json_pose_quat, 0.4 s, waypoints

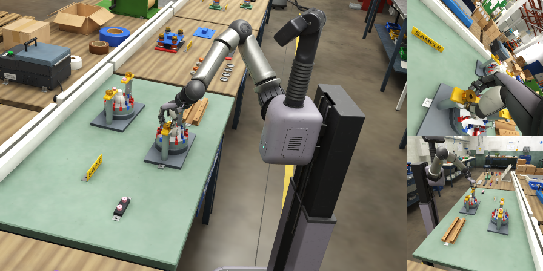R 453 -162 169, 0 0 -100, 76 -65 1, 21, tips 10 22 104, 21 56 105, 4 55 105, -9 36 47. Base. Camera 537 1289 1000, -13 -85 -51, -99 9 11
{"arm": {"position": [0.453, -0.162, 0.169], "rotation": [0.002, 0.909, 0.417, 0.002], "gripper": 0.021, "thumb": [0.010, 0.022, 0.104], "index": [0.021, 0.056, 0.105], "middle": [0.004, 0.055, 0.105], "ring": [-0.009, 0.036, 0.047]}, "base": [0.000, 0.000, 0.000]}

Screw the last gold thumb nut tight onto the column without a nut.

{"arm": {"position": [0.451, -0.164, 0.170], "rotation": [0.002, 0.932, 0.363, 0.001], "gripper": 0.006, "thumb": [0.022, 0.051, 0.092], "index": [0.017, 0.039, 0.099], "middle": [0.004, 0.043, 0.100]}}
